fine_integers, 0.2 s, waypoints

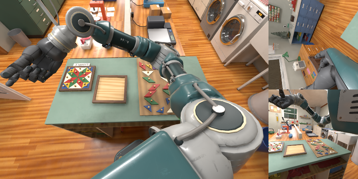R 398 138 477, -61 79 6, 57 50 -65, 72, tips 15 -12 123, 15 105 124, 6 43 74, -10 40 66, -21 39 60. Base. Head -32 60. Camera 111 -38 694, 42 -26 -87, -52 -85 0
39795,13805,47673,-10966,-10396,-1567,7173,1507,-1227,12299,1507,10544,12366,634,4349,7436,-970,3980,6613,-2150,3900,5982,0,0,0,-5508,10521

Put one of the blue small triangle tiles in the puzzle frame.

38560,13169,49302,-8767,-9029,-1795,7194,1492,-1200,12307,1544,10565,12420,612,4315,7442,-969,3980,6580,-2151,3865,6010,-48,-23,-8,-5475,10504
